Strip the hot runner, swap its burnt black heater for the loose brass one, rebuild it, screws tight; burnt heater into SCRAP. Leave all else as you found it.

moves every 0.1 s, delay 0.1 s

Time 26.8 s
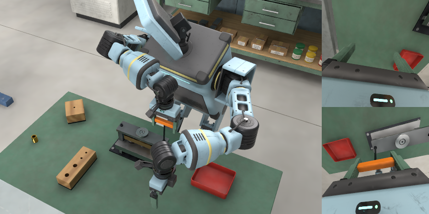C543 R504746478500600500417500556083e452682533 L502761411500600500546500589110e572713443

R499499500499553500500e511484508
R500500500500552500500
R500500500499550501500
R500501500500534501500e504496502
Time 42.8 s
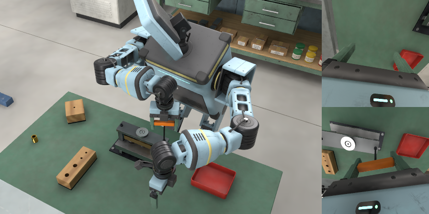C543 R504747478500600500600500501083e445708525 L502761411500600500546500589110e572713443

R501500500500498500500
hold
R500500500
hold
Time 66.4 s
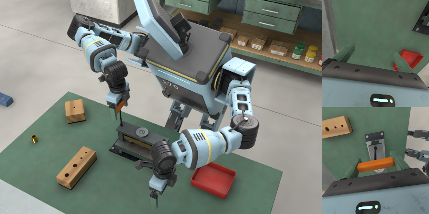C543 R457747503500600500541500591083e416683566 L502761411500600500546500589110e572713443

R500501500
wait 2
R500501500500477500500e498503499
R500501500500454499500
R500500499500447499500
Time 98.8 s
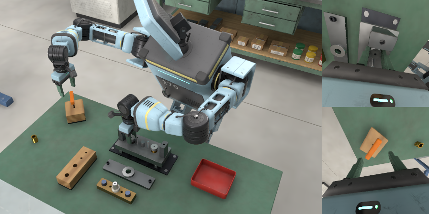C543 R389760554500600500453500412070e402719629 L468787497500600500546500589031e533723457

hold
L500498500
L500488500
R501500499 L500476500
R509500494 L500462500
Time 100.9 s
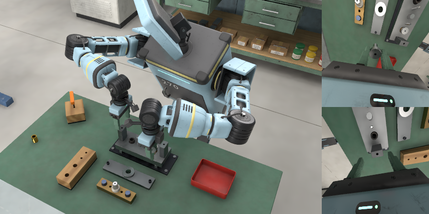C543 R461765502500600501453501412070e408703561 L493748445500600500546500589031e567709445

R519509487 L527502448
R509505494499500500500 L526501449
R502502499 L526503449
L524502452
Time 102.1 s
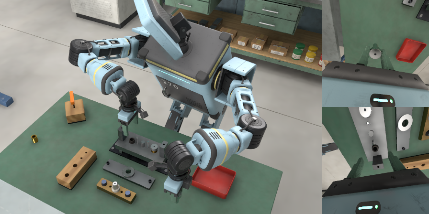C543 R468767497500600500453500412070e414703551 L514750403500600500546500589031e577712443

R499518501
R499528501 L500499500
R500533500
R500532500
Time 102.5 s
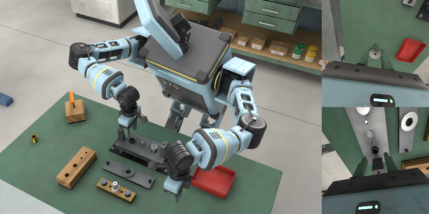C543 R468777497500600500453500412048e414707550 L514750403500600500546500589031e577712443

R500526500e500512496
R500520501e500507497 Le501497500
R500514501
R500506500
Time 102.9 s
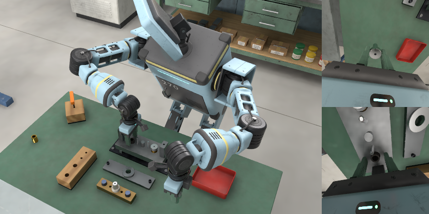C543 R468787497500600500453500412048e413714549 L514750403500600500546500589031e577712443

hold
hold
hold
R500500500500500500472
hold
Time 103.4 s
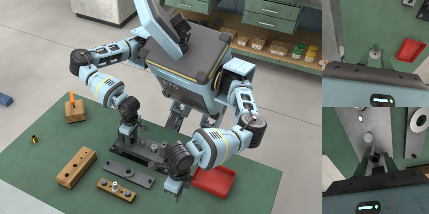C543 R468788497500600500453500412048e413714548 L514750403500600500546500589031e578712443

hold
hold
hold
hold
R500494500
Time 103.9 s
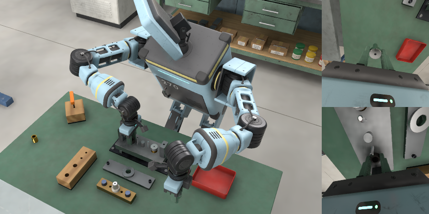C543 R468789497500600500453500412025e413714548 L514750403500600500546500589031e577712443

R500484500
R500471500
R500458500e502476506
R500451500
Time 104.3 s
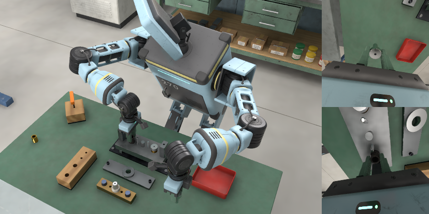C543 R468782497500600500453500412025e413711549 L514750403500600500546500589031e577712443

R500448500
R503453498
R506463494e509481499
R514477489e514485491
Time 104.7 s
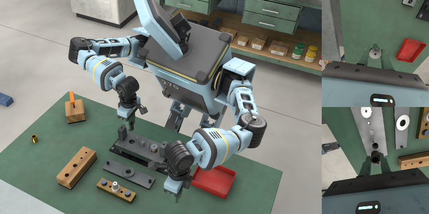C543 R468760497500600500453500412025e415700552 L514750403500600500546500589031e577712443

R523490482
R531500475
R538507470
R541510468e538503467
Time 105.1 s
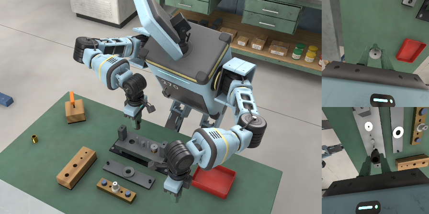C543 R477754489500600501453500412025e424697544 L514750403500600500546500589031e577712443

R539511470
R531510476
R521510483
R512508490
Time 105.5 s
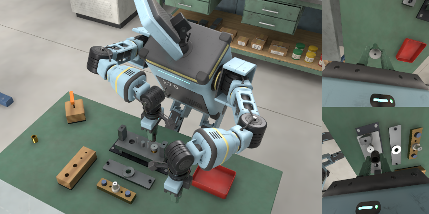C543 R494758476500600501453501412025e439700530 L514750403500600500546500589031e578712443

hold
hold
R499499500
hold
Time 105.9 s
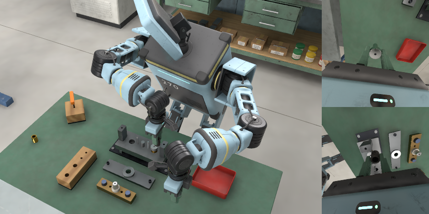C543 R497761474500600500453500412025e442701528 L514750403500600500546500589031e577712443

B500502504
B501507516
B502514533
B503520549
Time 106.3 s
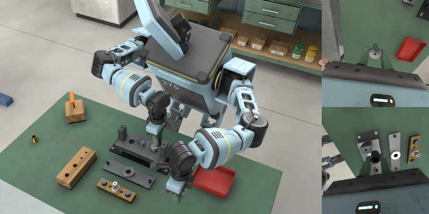C543 R499760472500600500455500411025e444701525 L518750402501600500545500589031e581712443

B503525559
B503527564
B502527563
B502524558
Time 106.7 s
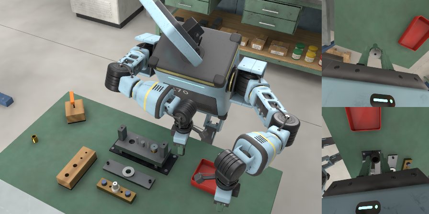C543 R526761459500600500471500404025e462701503 L556750393500600500529500596031e611712445

B502519547
B502513532
B501506514
hold
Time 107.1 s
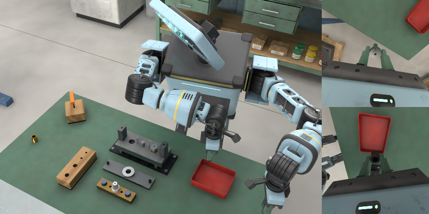C543 R550760453500600500485500401025e481701486 L590750392500600500514500599031e636712451

hold
hold
hold
hold
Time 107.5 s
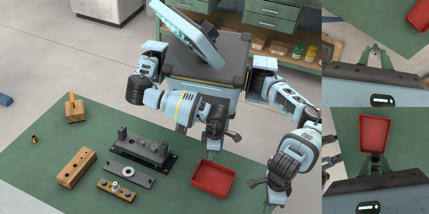C543 R550760453500600500485500401025e481701486 L590750392500600500514500599031e636712451

hold
hold
R499510501
R498521501
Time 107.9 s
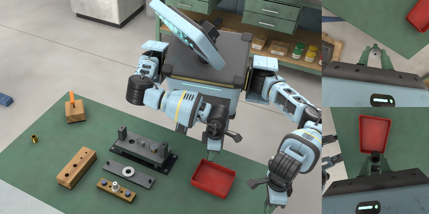C543 R550760453500600500485500401025e481701486 L590750392500600500514500599031e637712451

R497529501
R497532502
R498529502e499512497
R498521501
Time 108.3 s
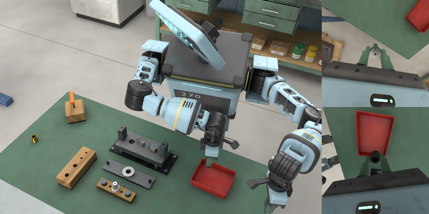C543 R549772454500600500485500401025e479708484 L590750392500600500514500599031e637712451

R499510501
hold
R500500500
hold
hold
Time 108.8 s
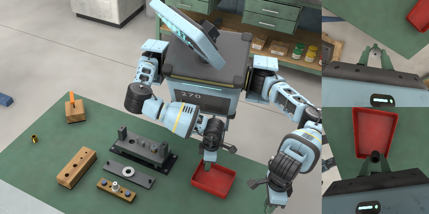C543 R548778454500600500485500401025e479710484 L590750392500600500514500599031e637711451

hold
R508503499
R515509498
R513517499
R507525499
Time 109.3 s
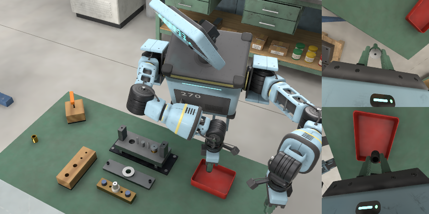C543 R552780453500600500485500401025e482712483 L590750392500600500514500599031e637711451

R503530499e506516497
R501532500e504515498
R500525501e501512499
R500517500e502509499
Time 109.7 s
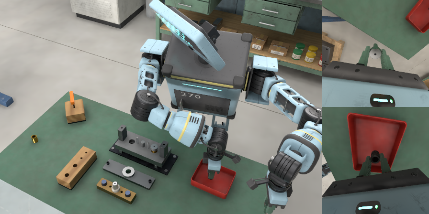C543 R554793453500600501485500401025e485719482 L590750392500600500514500599031e637712451

R500509501
R500502500
hold
hold
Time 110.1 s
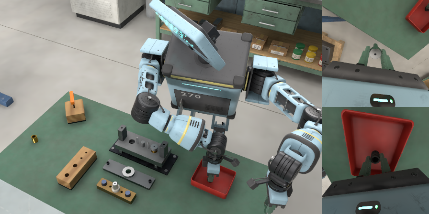C543 R554797453500600500485500401025e486721482 L590750392500600500514500599031e637712451

R500500500
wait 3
R500500500500500500540
R500500500500500500540
R500501500500500500540
R499501500500500500529
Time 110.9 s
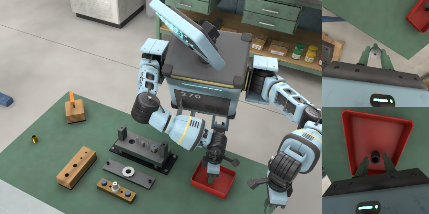C543 R554797453500600500485500401048e486721482 L590750392500600500514500599031e637712451

hold
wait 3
R500499500
R500490500
R500478500
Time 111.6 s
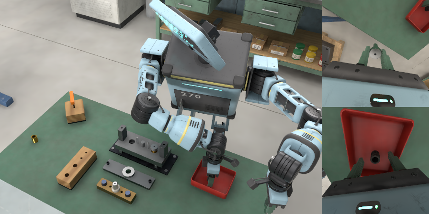C543 R554797453500600500485500401070e486721482 L590750392500600500514500599031e637712451

R497469500
R491465499e489478504
R479471497
R466483496
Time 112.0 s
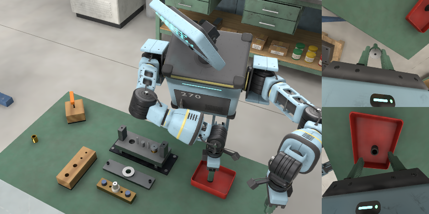C543 R552785453500600500485500401070e483714483 L591750392500600500514500599031e637712451

R453492495
R444497494e453496512
R439499493e452497516
R439499493e454500518
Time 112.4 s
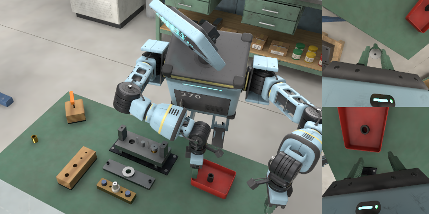C543 R532780451500600500485500401070e466711487 L590750392500600500514500599031e637712451

R439499493e457501520
R439498492e460501522
R439498492e463502523
R439499493e467503523
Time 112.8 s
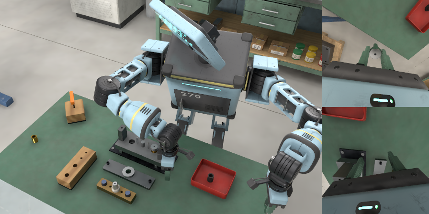C543 R505779448500600500485500401070e446711497 L590750392500600500514500599031e637711451

R439499493500500500500e470503524
R440498493e474503523
R440498493e477503521
R439499493e481504520
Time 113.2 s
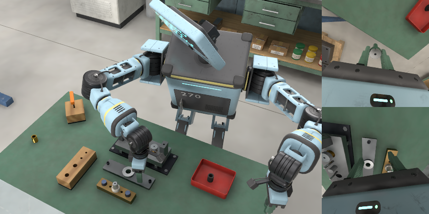C543 R477779446500600500485500401070e433712507 L590750392500600500514500599031e637712451

R439499492500500500500e484504517
R439499492e488504514
R440498493
R440498493
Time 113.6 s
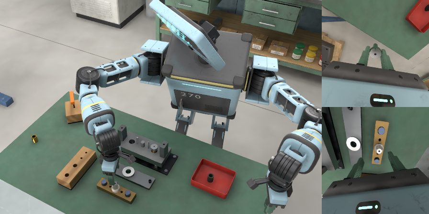C543 R450778443501600500485500401070e425714515 L590750392500600500514500599031e637712451

R439499492
R439499492e501503497
R442499493
R447498493
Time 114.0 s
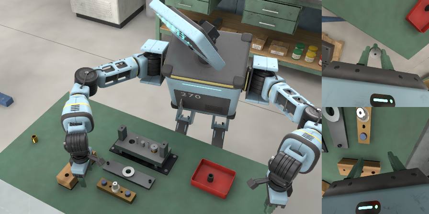C543 R423778441501600500485500401070e424717517 L590750392500600500514500599031e637712451

R458499494
R471499495
R485500497
R495500499500500500500
